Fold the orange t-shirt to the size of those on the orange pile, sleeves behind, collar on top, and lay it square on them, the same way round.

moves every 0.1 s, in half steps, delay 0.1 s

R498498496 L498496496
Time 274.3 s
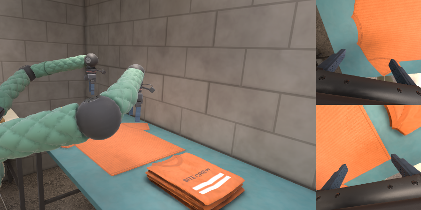C513 R479583513500600500537500407110e464547389 L396575623500600500537500407110e275549645

R499494499 L500494497
R499488499e503496511 L499486499e510486501
R499478499e503486511 L499476499e510476501
R498468496e503476511 L498468496e510466501
R498460496e503470511 L498460496e510460501
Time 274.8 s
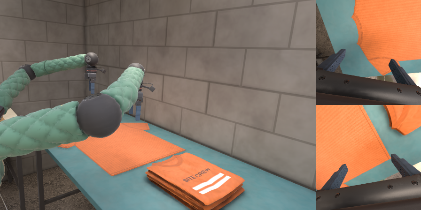C513 R479580514500600500537500407110e464543389 L396572623500600500537500407110e275546645

R498450496e503462511 L498450496e511452499
R499444499e502458513 L497442497e511448499
R499444499e502458513 L497444497e511450499
R499446499e502458513 L499446499e511448499
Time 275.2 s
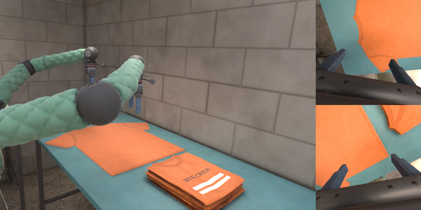C513 R479570513500600500537500407110e464533389 L396562623500600500537500407110e275536644

R498452496e503460511 L500452497e511450499
R498456496e503464511 L498454496e511454499
R500456497e503464511 L498456496e511454499
R497456497e503466511 L498454496e511454499
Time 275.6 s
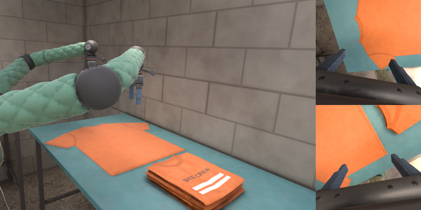C513 R479560513500600500537500407110e464523389 L396552623500600500537500407110e275526644

R497458497e503468511 L500456497e511456499
R498460496e503468511 L500460497e511458499
R500462497e503470511 L497462497e510460501
R500460497e505468512 L497460497e510458501
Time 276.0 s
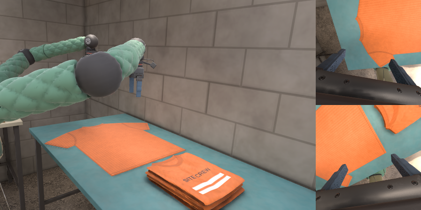C513 R479552513500600500537500407110e464515389 L396544623500600500537500407110e275518644

R497456497e505464512 L498454496e511454499
R497458497e503464511 L498456496e511454499
R498456496e503464511 L498454496e511454499
R498454496e505466512 L498454496e513454501
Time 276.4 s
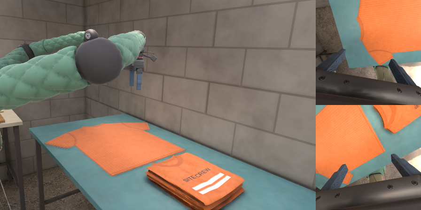C513 R479544514500600500537500407110e464509389 L396536623500600500537500407110e275512644

R500454497e505464512 L500454497e513452501
R500454497e504460514 L499454499e511450499
R498454496e502460513 L497452497e511450499
R497454497e502464513 L498452496e511452499
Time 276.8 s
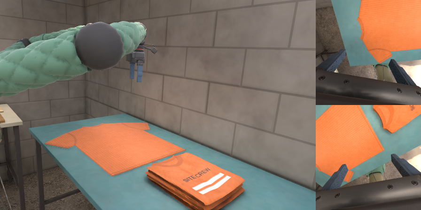C513 R479534513500600500537500407110e464497389 L396526623500600500537500407110e275500644

R497458497e504468514 L498456496e513456501
R498458496e504468514 L498458496e513456501
R500460497e505466512 L498458496e511456499
R500462497e505468512 L498462496e510456501
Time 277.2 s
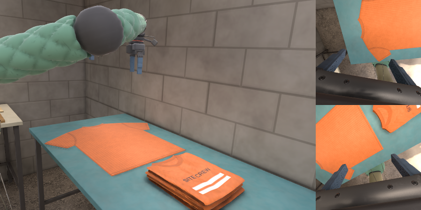C513 R479526513500600500537500407110e464491389 L396518623500600500537500407110e275494644

R497472497e505474512 L497472497e510462501
R497480497e505484512 L497480497e510474501
hold
L500494497
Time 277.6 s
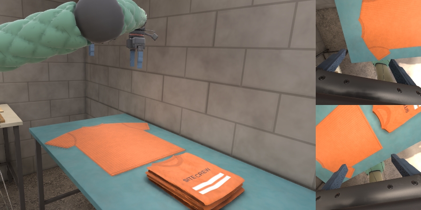C513 R478521513500600500537500407110e464484389 L396513623500600500537500407110e274487645

hold
hold
hold
B500500502
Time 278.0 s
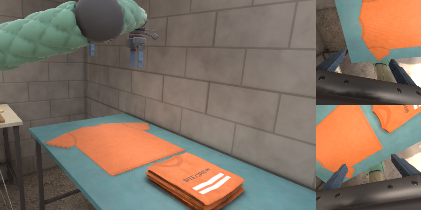C513 R479521514500600500537500407110e464484389 L396513623500600500537500407110e275487645

R498496496 B501500511
B503500526
B504500543
B505500555
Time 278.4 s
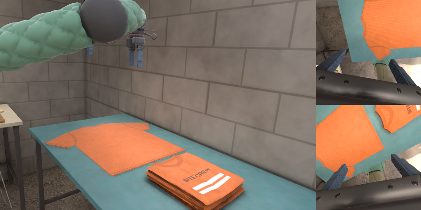C513 R476520523500600500542500409110e470484402 L388512628500600500542500409110e262487643

B506500564
B507501567
B507501563
B505500554
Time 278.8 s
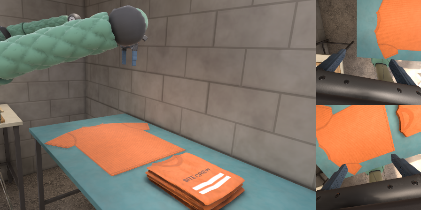C513 R462521557500600499558500418110e479484435 L356513644500600500558500418110e229487634

B504500544
B502500526
hold
hold
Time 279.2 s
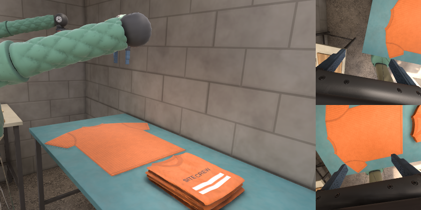C513 R452520573500600499566500425110e481484450 L337513649500600500566500425110e216487628

hold
hold
hold
hold
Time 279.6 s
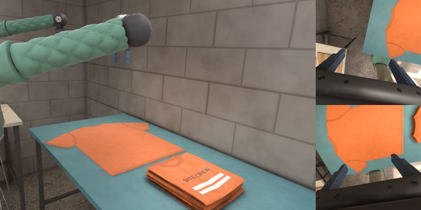C513 R452521573500600500566500425110e481484451 L337513648500600500566500425110e216487628

hold
hold
L500496496 E499501
E484508
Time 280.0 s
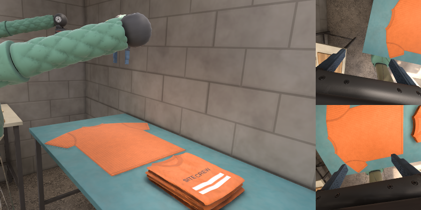C513 R452520573500600500566500425110e481484451 L337513649500600500566500425110e216487628

E456522
E424537
E404547
E404547
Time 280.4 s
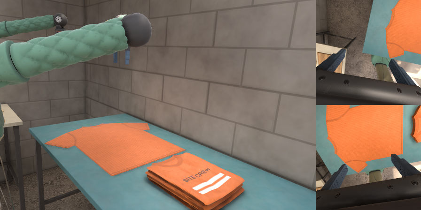C513 R452521573500600500566500425110e481484451 L337513649500600500566500425110e216487628

E427536
hold
hold
hold
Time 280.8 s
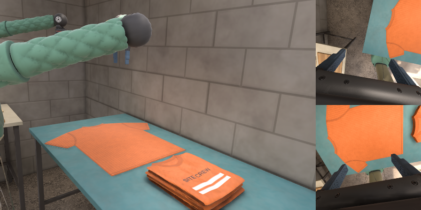C513 R452520573500600500566500425110e481484451 L337513649500600500566500425110e216487628

hold
hold
hold
hold
R501510469501500498497 L505510470500500500497e514512511
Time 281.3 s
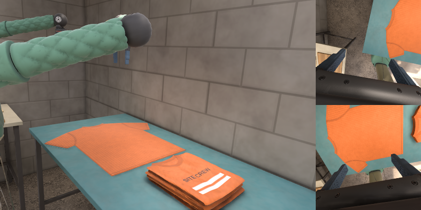C513 R452520573500600500566500425110e481484451 L337513649500600500566500425110e216487628

R505520441504500498500 L511524445500500500495e515518514
R507526426505500496495 L514532433
R505526425505500496495 L517530430
R503530428505500496500 L514534433
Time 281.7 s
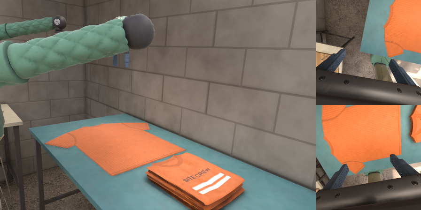C513 R453526560503600503566500425102e484487437 L340519637500600500566500425110e216490629

R504532431502500497497 L515538436
R503536433502500497500 L514540438500500500494
R504538431503500495496e508524439 L512542437500500500490e518490505
R504540427505500496500e506524435 L514544433e520486506
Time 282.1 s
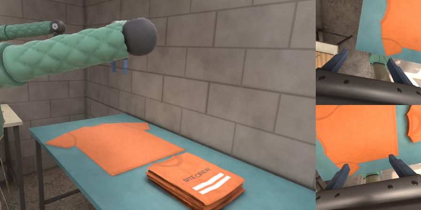C513 R454534546506600505566500425095e487492422 L343529624499600500566501425095e218491630

R505540425505500496497 L514544430500500500497e525488509
R505546425503500495500 L515550429e528490511
R506548428503500495496 L515554431498500499496e531490511
R505550429505500496500 L514556433
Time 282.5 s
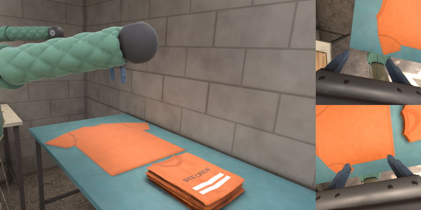C513 R455544531510599508566500425088e487498405 L346540609500600500566500425088e222489631

R505554429505500496496 L513558432500500500496
R503558428504500493500 L514562430
R503560428504500493496 L515566429500500500496e554482516
R506562432506500494500 L514566433e559484516
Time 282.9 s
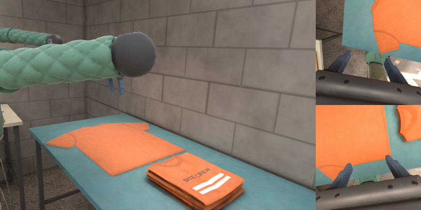C513 R456555518514598512566500425080e486505393 L349552597500600501566501425080e228487633

R504566434505500496495 L512570434498500499495e563486517
R504568438506500494500 L511574435
R503568443504500493496 L509572442500502500496
R502570444504500493500e480534442 L510576444
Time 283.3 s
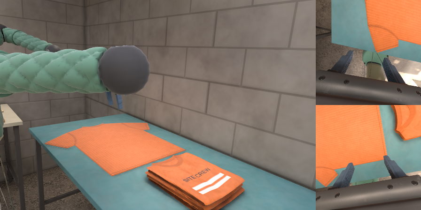C513 R458571503518597516566500425071e481516373 L352569582500600500566501425071e243484637

R502572449503500495496 L510578447500500500496e588500518
R500570455506500494500 L508564458e576502515
R500566462506500494500 L502532478e542504508
R497542475 L498508492e513504506
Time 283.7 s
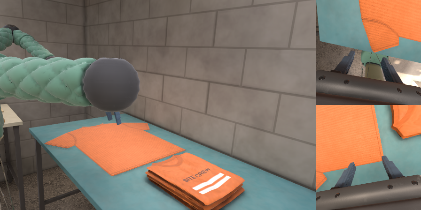C513 R458587494522596520566500425067e476522361 L354583574499600500566501425067e257484640

R497512491 Le503502502
hold
hold
hold
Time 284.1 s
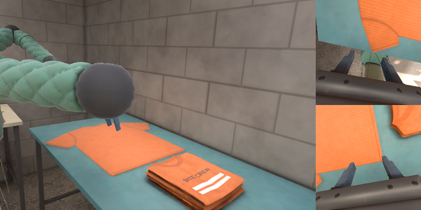C513 R458589492523595520566500425067e476523360 L354583573499600500566500425067e257485640

hold
L496496500
R496494500
hold
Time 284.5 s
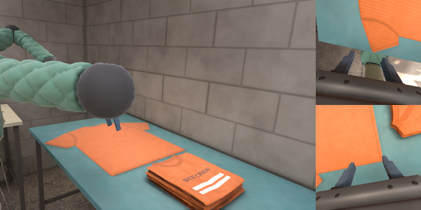C513 R458589492522595520566500425067e476523360 L354582574499600500566501425067e256485640

hold
hold
R497520493501500498496 L504524493498500499496e522536514
R499542487503500495493 L511552486498500499493e541558524
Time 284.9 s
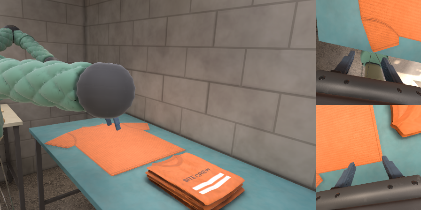C513 R458590492523595520566500425067e476524359 L354584573500600500566500425067e257487641

R499556483504500493500 L516568482e554576527
R499558483504500493489 L518570483501500498496e554568523
R497562482505500496500 L516574482e561554516
R497564482505500496495 L513578480500500500496e569542511
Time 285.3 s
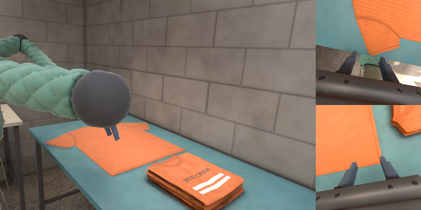C513 R458603489527594523566500425056e474529356 L358600570500600500566500425056e269500646

R497570482503500495500 L511582476e569542511
R498570484503500495500 L508582477e563546509
R498572484505500496500 L501584472e557564508
R497568486505502496495 L493580467501500498495e536590511
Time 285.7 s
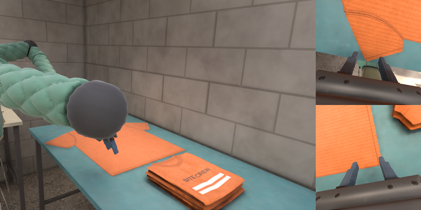C513 R458619485529592526566500425052e472534354 L361618564499600500566500425052e282511647

R498562489 L487572465
R497558491502500497500 L481566466
R499554490 L481560466
R498548489501500498500 L480554468
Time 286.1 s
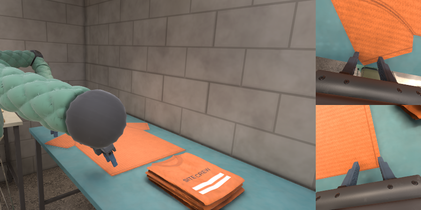C513 R459633483531591527566500425047e472538354 L358633557500600500566500425047e288526648

R497528493 L487532480
hold
L497500501498500499500
R497496501 L497498501
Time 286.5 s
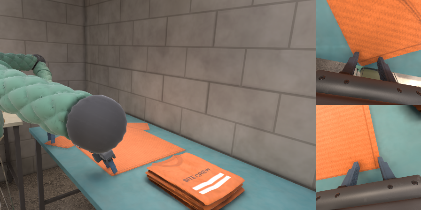C513 R458636482532591528566500424047e472539354 L356637554500600500566500425047e290530648

hold
L497498501
R497502501 L497502501
R494504501 L497506501
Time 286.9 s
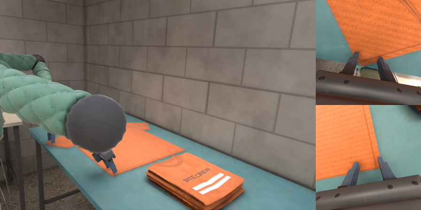C513 R458637482532591528566500424047e472540355 L356637555500600500566500425047e290531648

R494506501 L497508501
R494506501 L497506501
R496504502 L497506501
R496502502501500498497 L497504501500500500497
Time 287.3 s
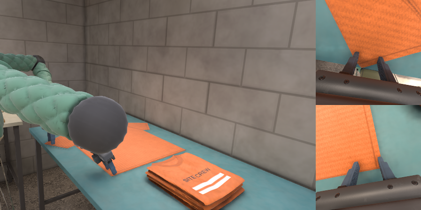C513 R458638482532591527566500424047e473540355 L356639555500600500566500425047e290532648

R499502502500500500509 L497504501500500500509
hold
L497502501
L497504501
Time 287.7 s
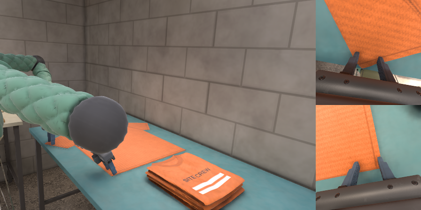C513 R458639482532591527566500424046e473541356 L356640555500600499566499425046e290532648

hold
L498502499
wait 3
R496502502500500500493 L497502501500500500493
R495502504
R495502504500500500493 L497502501500500500490
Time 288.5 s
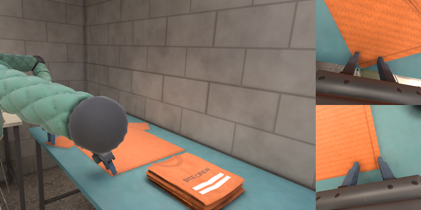C513 R458639483532591527565500424039e473541356 L356640555500600499566500425039e290532648

R495500504
R492502505500500500494 L496504500500500500492
R492502505
R493502503502498501494 L497502501500500500495
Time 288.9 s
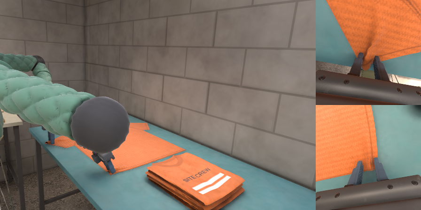C513 R457639484532591527565499424028e474541358 L356640555500600499566499425027e290532648

R495502504
R495502504500500500494 L496502500500500500493
R494502506
R493502503500500500494 L497504501500500500495
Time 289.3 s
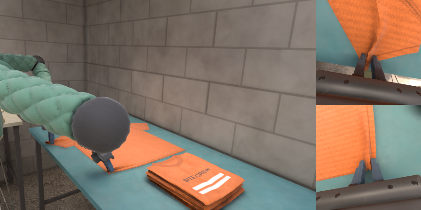C513 R457639484532590528566500425016e474541358 L356640555500600499566499425015e290532648

R493502503
R493502503500500500496 L497502501502500501496
R494502506
R494502506
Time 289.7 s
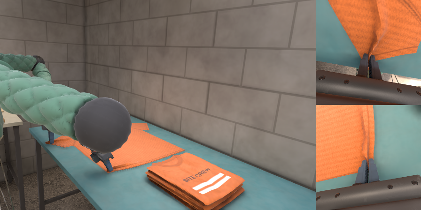C513 R456639485532590528566500425005e475542359 L356640555500600500566500425005e290532648

R494502506
L496504500
hold
hold
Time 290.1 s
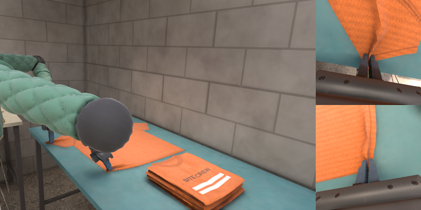C513 R455639486532590528566499425005e475542360 L356640555500600500566500425005e290532648

hold
L497502501
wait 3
R499492502497500505497 L504484505499500502497
R501482503494500510500 L511466512497500505500
R503476507492500512500 L515454517495500504500
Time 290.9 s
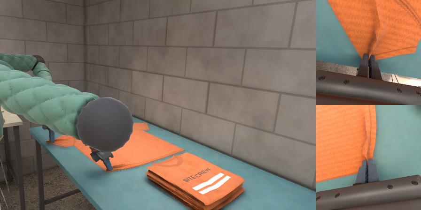C513 R456637486529592526566500425004e476541361 L358636556498600499566500425003e290530648

R503474507491500511500 L517452518495500504500
R502474504491500511500 L519454519497500505500e500460500
R504474505491500511500 L519454519496500507500e504462498
R506476506491500511500 L521454518494500506500e498464499
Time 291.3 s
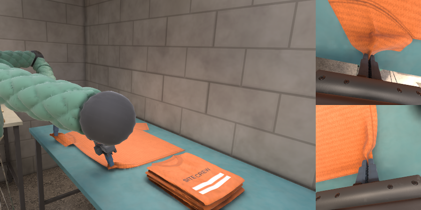C513 R457632487522596519566500425004e477538362 L362627560495600495566500425003e288521648

R507476507491500511500 L522456521494500506500
R506476509491500511500 L524456522496500507500
R508476510492500509500 L524454522496500507500
R510476511492500509500 L525454523494500506500
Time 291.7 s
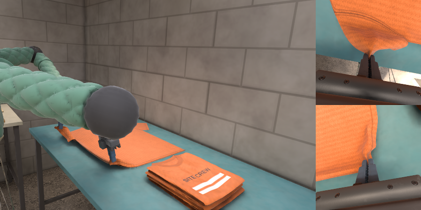C513 R459628489514598513566501425004e478535365 L368617565490599491566500425003e287515648

R510478511492500509500 L526454526494500506500
R511478512491500511500 L528454527494500506500
R513478513491500511500 L529456528493500507500
R515480514491500511500 L533458533495500508500e517480496
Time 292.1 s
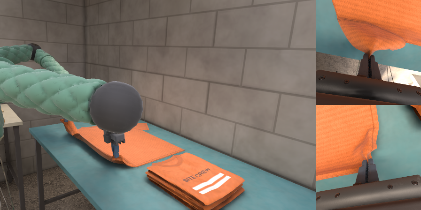C513 R462624491507599508566501425004e480534368 L373609570486598487566500425003e286512647

R515482517491500511500 L535462534495500508500e525482495
R519482519488500511500 L539468535493500507500e527490496
R519484519488500511500 L540472538493500507500
R520486520490500512500 L541472540493500507500
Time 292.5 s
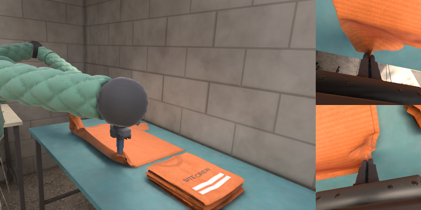C513 R466621496498600499566500425004e483531376 L383601578479596482566500425003e290508647

R520488520490500512500 L542474541493500507500
R520490520488500511500e518492554 L543482540493500507500
R522490521487500513500 L547486542493500507500
R522494521489500514500 L546494544494500510500e549508494
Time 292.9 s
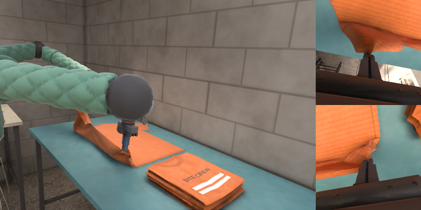C513 R471619500488599490566500425004e486530384 L393597587474593476566499425003e295508646

R522498521490500512500 L546500544494500510500e552510493
R521502518488500511500 L547506542493500507500e556514491
R520504520488500511500 L547512542493500507500
R519506519490500512500 L542518541495500508500
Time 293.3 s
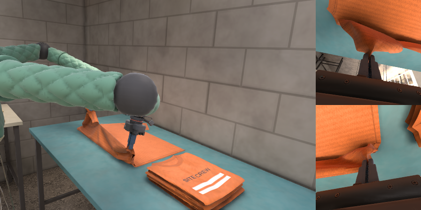C513 R476620504479596482566500425004e488531393 L404599596467590471566500425003e305510644

R519504519491500511500 L542518539493500507500
R518506516491500511500 L539522539494500506500
R517508518488500511500 L540524538493500507500
R515510517488500511500 L537528535495500508500e563534483
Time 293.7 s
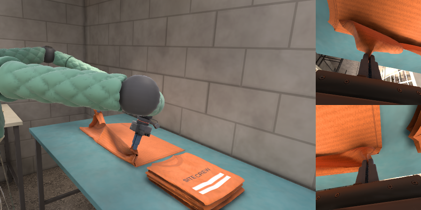C513 R480622508471593476566501425004e489532399 L412603604463587467566500425003e312514643

R515512517490500512500 L536530533495500508500e565530480
R516514512491500511500e505514558 L531534529494500506500
R512514510492500509500 L528536527494502506500
R511512512492500509500 L526538526494500506500
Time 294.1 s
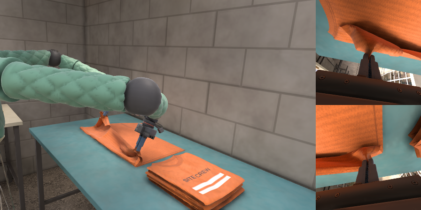C513 R485625512463587468566501425004e490534410 L421611611457582462566500425003e324521639

R507516512491500511500 L524542525496500507500
R509514513491500511500 L524538522496500507500
R508516510489500510500 L522540521496500507500
R509516508489500510500 L519542519494500506500
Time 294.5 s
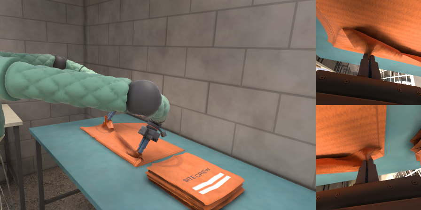C513 R487629514456581462566501425004e491538418 L426621616453578458566500425003e333529636

R506516509491500511500 L517540518494502506500
R505516508491500511500 L515540517496500507500
R506518506492500509500 L515540514496500507500
R506518506492500509500 L513542513494500506500e561552461
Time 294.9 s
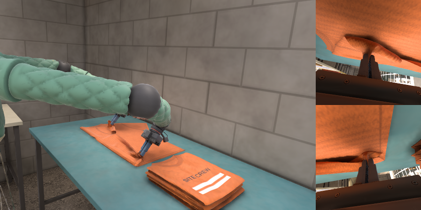C513 R489634516450575457566501425004e490542425 L430630620449573455566500425003e341538631

R504516505492500509500e495526552 L510540511494500506500
R501510503494500506500 L506524509
hold
hold
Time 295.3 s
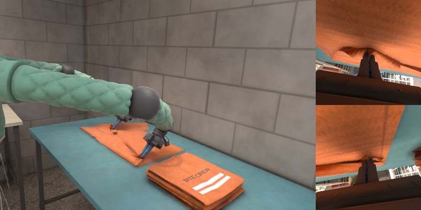C513 R490636517446570454566501425004e490544429 L433635622447570453566500425003e346543628

hold
hold
hold
R495490497498500499508 L488480492502502501508
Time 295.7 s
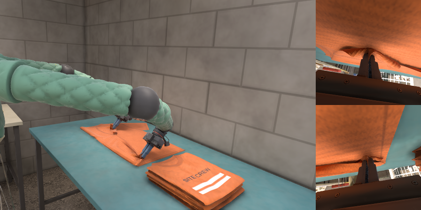C513 R490636516446570454566501425004e490544429 L432635622447571453566500425003e346543628

R491482492498498499490 L479460484502502501490
R489476491 L474450481
R488474490501500498500 L472448477
R489474488 L472452477
